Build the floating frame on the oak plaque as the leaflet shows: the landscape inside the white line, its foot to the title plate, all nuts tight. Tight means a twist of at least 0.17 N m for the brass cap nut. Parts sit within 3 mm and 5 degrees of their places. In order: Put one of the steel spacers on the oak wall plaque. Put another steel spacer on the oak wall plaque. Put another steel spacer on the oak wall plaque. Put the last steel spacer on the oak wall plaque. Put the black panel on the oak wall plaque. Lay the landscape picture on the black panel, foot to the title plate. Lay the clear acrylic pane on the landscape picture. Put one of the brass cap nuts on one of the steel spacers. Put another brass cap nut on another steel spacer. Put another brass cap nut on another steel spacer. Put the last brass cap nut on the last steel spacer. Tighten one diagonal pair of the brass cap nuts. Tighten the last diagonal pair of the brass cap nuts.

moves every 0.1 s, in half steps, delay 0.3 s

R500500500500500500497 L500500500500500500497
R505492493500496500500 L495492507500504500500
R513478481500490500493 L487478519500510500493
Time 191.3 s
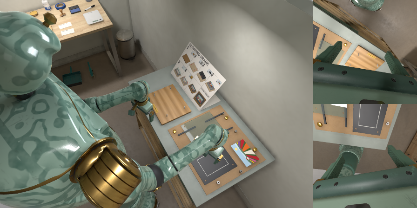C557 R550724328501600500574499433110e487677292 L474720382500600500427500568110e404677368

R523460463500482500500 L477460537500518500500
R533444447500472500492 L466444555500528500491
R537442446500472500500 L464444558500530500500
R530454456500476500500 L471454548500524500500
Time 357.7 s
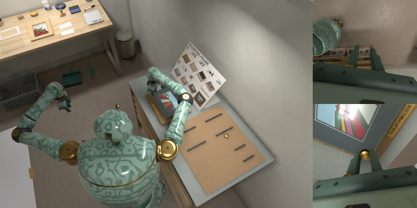C557 R488782464501600501458501409024e534727408 L346769424501600500482500598028e310731362

R505504495
R507502495
R509504494
R509502494
R507500497
R506498499
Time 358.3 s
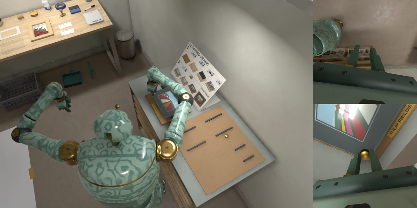C557 R488782464501600501458501409024e534727408 L345769424501600500482500598028e310731362

R504496501
R502498502
R502502502
R502504500
R504506499
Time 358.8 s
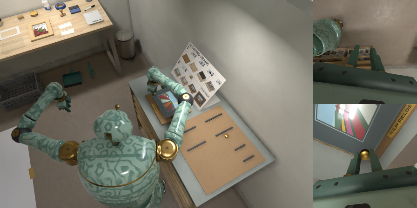C557 R488782464501600500458501409024e534727408 L345769424501600500482500598028e310731362

hold
R502506500
R502506500500498500500
R500504500
hold
R502504498
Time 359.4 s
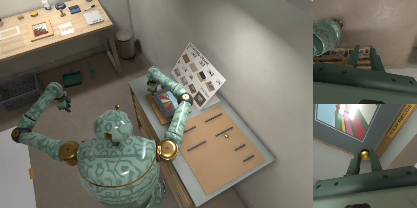C557 R488782464501600500458501409024e534727408 L346769423501600500482500598028e310731362

hold
R501504496
R501502494
R500504492
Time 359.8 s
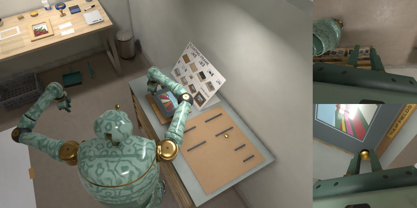C557 R488782464501600501459501409024e534727408 L346769424501600500482500598028e310731362

R502504489
R500502490
R500504492
R500504498
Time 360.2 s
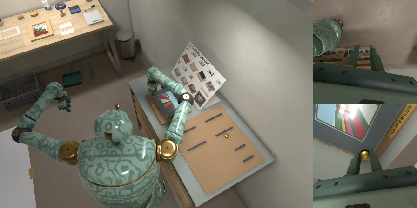C557 R488782464501600501459501409024e535727408 L345769424501600500482500598028e310731362

R500504500
R500502502
R500504502
hold
